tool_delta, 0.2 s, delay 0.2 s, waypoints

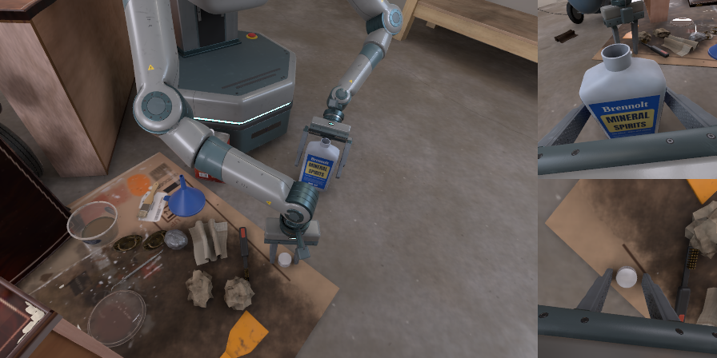R 102 729 361, 0 100 0, -100 0 0, 55. L 212 651 642, -27 50 -82, -95 0 32, 128. Camera 748, 6 74 67, 100 -8 0

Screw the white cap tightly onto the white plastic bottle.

R500500500500500500500 L499500500500500500501
